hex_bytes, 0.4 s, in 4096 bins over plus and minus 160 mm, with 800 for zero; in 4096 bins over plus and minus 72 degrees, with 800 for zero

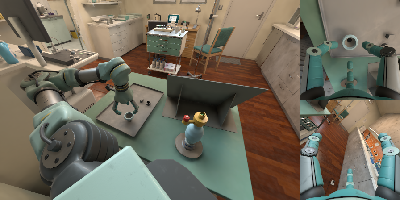R 530 312 -291, 41 7 91, 86 -37 -36, 142, tips 0 -82 147, 71 41 147, -71 41 147. L -121 441 418, 0 100 9, -7 -9 99, 69, tips 0 42 147, 37 -21 147, -37 -21 146. Base. Head 50 42. Camera 546, 0 67 74, 100 0 0

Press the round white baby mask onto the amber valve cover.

8008008008008008000008008008008008008008008008007FC8169F087080C803840800800800800800800800800800800800800800800
